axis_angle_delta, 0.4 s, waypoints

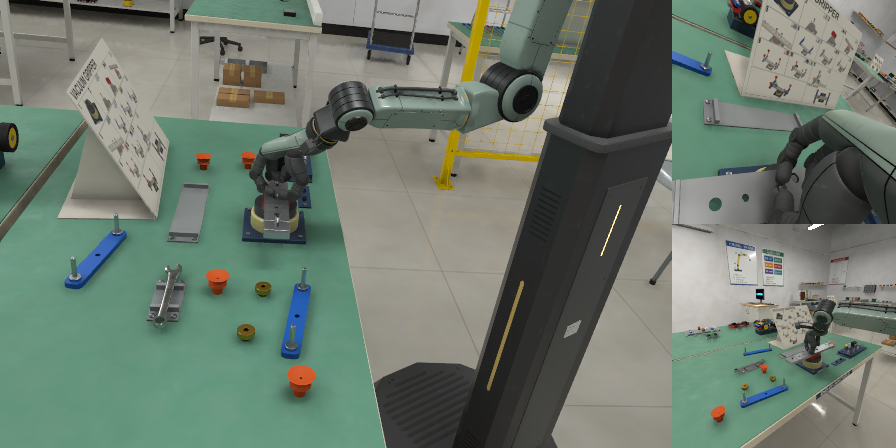R 275 439 886, 4 2 -100, 94 33 4, 0, tips 22 42 128, 30 67 131, 8 53 81, -13 50 72. Base. Camera -645 1004 1432, 69 -54 -48, -56 -82 11

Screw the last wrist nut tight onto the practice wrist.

position: -0.1 0.0 -0.2; rotation: -0.06 -0.01 -1.00 12.2; thumb: 0.4 1.7 -0.8; index: -0.2 -1.5 -0.9; middle: 0.0 0.0 -0.1; ring: 0.0 0.1 -0.1
base: 0.0 0.0 0.0
